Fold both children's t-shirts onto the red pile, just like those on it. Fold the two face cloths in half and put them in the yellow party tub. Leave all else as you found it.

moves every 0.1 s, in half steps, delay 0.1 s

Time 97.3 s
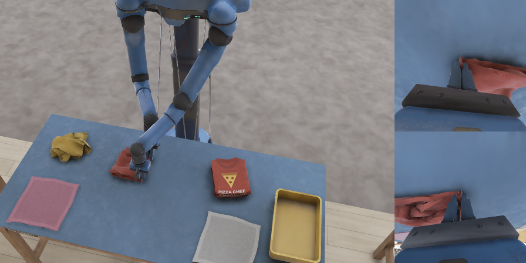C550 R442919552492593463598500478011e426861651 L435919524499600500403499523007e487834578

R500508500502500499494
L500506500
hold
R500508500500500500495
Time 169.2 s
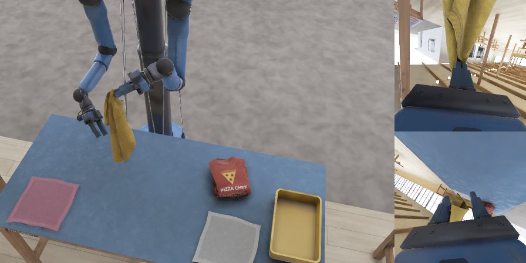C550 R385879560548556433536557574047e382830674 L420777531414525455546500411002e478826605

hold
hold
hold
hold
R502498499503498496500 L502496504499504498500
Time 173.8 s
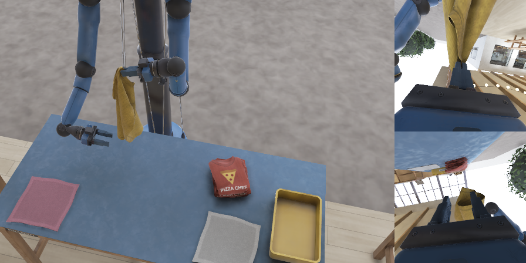C550 R398874550598516486514500599047e364821621 L427763550404526513487500401002e483815585

R537490496499488498500 L500492500
R535492497499486498500 L500492500
R533492498499486498500 L498492501501500502500
R533494498499488498500 L498492501
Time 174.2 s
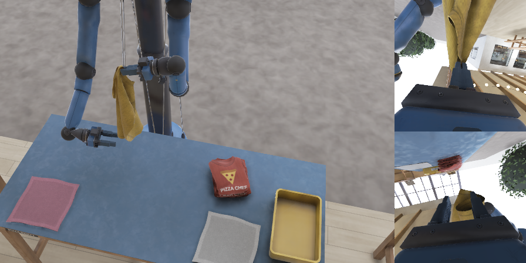C550 R406872549599514496504500600047e365818614 L427761550404526513487500401002e483815584

R536494499502488499500 L501494502
R536494499500490500500 L501494502
R534496500500492500500 L500494500
R536496503502494499500 L500494500
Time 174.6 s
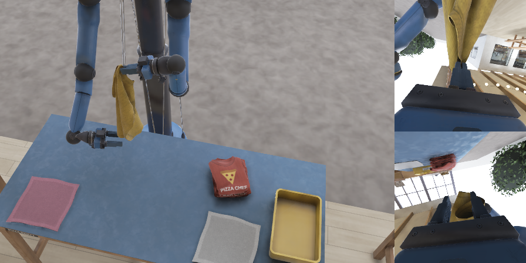C550 R414871548599514505495500600047e368814607 L427760550404525513487501401002e483814584

R534494504499494498500
R532496505499494498500 L501496502
R530496504500494500500
R523498505500496500500
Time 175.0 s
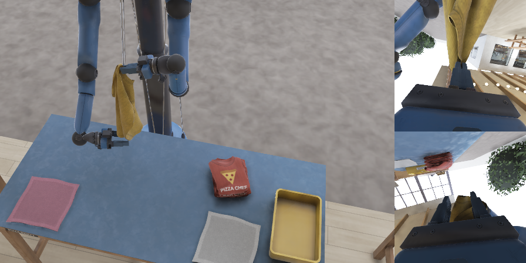C550 R422870549599513510490500600047e371812604 L427759550404525513487500401002e483814583

R516500505
R508500502
hold
hold
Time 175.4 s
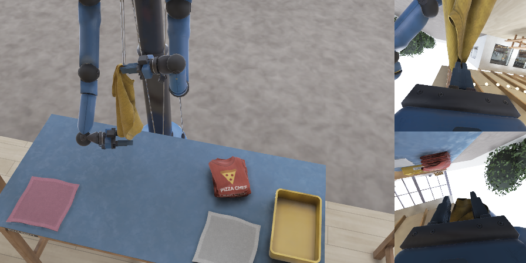C550 R426870550599513512488500599047e373812605 L427759550404525513487500401002e483814583

hold
L500498500
R500500500500498500492
hold
R500498500500500500500
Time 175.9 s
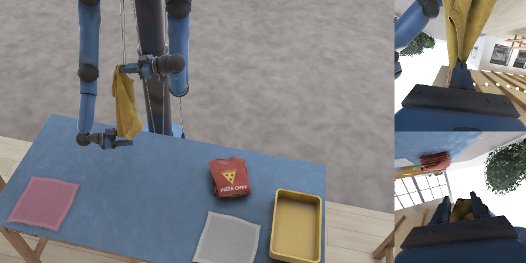C550 R426870549598512512488500599047e373811603 L427759550404525513487500401002e483814583

hold
R501498502500500500492
R500498500500500500492
R500500500500500500492
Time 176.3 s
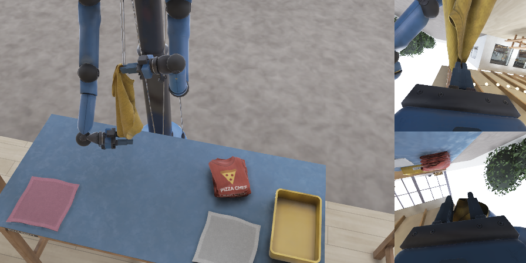C550 R426870549598513512488500599031e373811604 L427759550404525513487500401002e483814583

R500500500500500500492
R500500500500500500492
R500500500500500500492
R500498500500500500492
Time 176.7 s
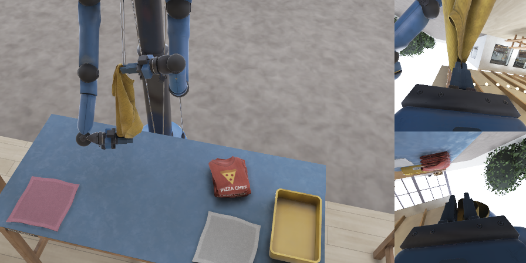C550 R426870549598513512488500599015e373811603 L427759550404525513487500401002e483814583

R501498502500500500494
R501500502500500500496
R500500500500500500497
hold
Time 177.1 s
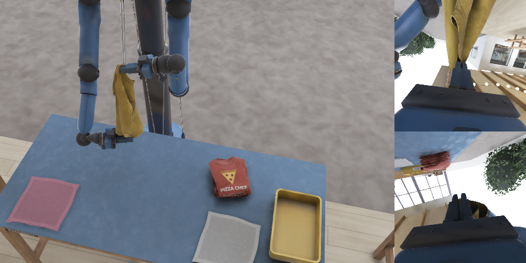C550 R426870550598513512488500599007e373811603 L427759550404525513487500401002e483814583

hold
R498500501500500500497
hold
R501498502
